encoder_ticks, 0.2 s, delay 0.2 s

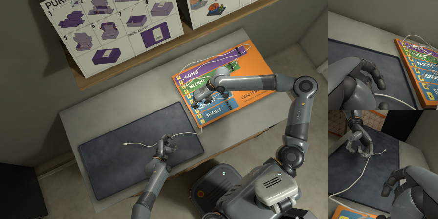R joints 89 78 -91 108 130 -47 -29, 536 -152 163, -20 9 -98, 44 90 -1, 18, tips 18 22 107, 26 70 109, 6 44 75, -13 40 66. L joints 80 78 -108 124 123 2 36, 485 80 81, -23 -82 -53, -97 15 20, 10, tips 17 -28 107, 26 -65 108, 6 -44 75, -13 -40 67. Torso joints 649. Base. Camera 286 218 1508, 25 -14 -96, -63 -77 -5
3060,2931,1010,3276,3527,1518,1720,18,18,22,107,26,70,109,6,44,75,-13,40,66,2957,2939,823,3464,3444,2073,2453,10,17,-28,107,26,-65,108,6,-44,75,-13,-40,67,649,0,0,2048

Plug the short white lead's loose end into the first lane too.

3060,2931,1011,3274,3527,1517,1719,18,18,22,107,26,71,109,6,44,74,-13,40,66,2995,2944,795,3446,3435,2049,2441,9,17,-28,107,26,-65,108,6,-44,75,-13,-40,66,649,0,0,2048
